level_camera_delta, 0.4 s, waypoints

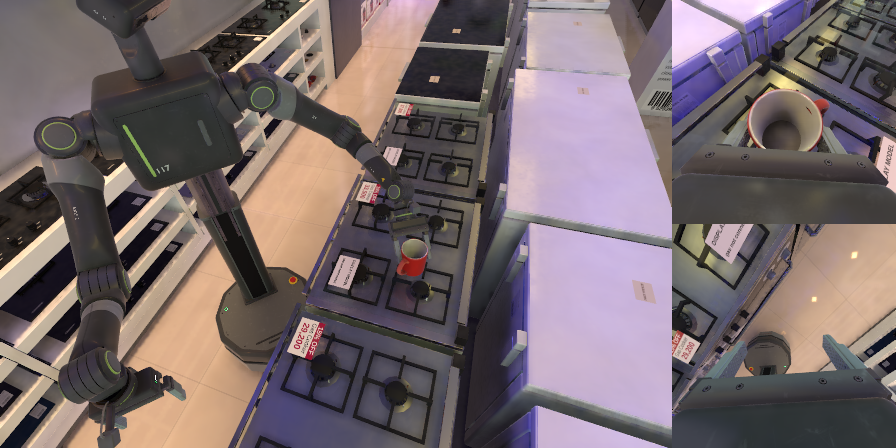R -444 755 187, 0 100 0, -91 0 -42, 110. L 168 880 623, 14 63 -77, -98 0 -19, 78. Camera 953, -6 75 66, 100 8 0

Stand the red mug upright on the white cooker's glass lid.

R500500499 L500512500500500500490
